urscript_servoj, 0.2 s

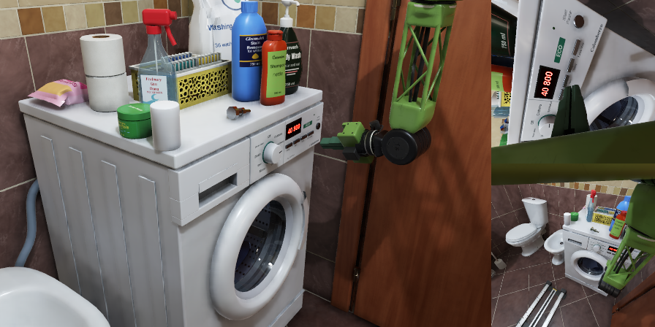R joints 8 84 95 -30 -73 56, 1012 -10 745, 89 36 -28, 0 -61 -79, 0. Torso joints 866. Camera 106 640 1188, 82 -39 -42, -42 -91 1
servoj([0.1316, 1.4662, 1.6634, -0.5182, -1.2780, 0.9767])
rq_move(254)
set_torso([0.866])

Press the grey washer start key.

servoj([0.1604, 1.4402, 1.5922, -0.5284, -1.0749, 1.1370])
rq_move(255)
